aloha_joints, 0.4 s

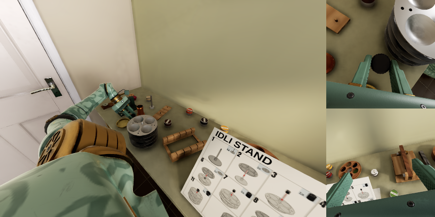R joints 30 110 19 135 -105 64 29, 440 -296 455, 85 18 -50, 22 -98 1, 110. L joints -40 56 67 77 -113 114 -123, 252 648 108, 44 -42 -80, -70 -71 -1, 33. Torso joints 284. Base. Head 59 34. Camera 134 76 537, 43 70 -56, 85 -52 0
[-0.704, 0.982, 1.163, 1.337, -1.978, 1.986, -2.151, 0.30, 0.518, 1.924, 0.328, 2.358, -1.829, 1.117, 0.500, 1.00, 0.284, 0.000, 0.000, 0.000, 1.022, 0.599]

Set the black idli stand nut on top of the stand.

[-0.737, 0.880, 1.411, 1.699, -2.049, 2.099, -1.801, 0.21, 0.519, 1.925, 0.330, 2.356, -1.826, 1.118, 0.497, 1.00, 0.283, 0.000, 0.000, 0.000, 1.021, 0.598]
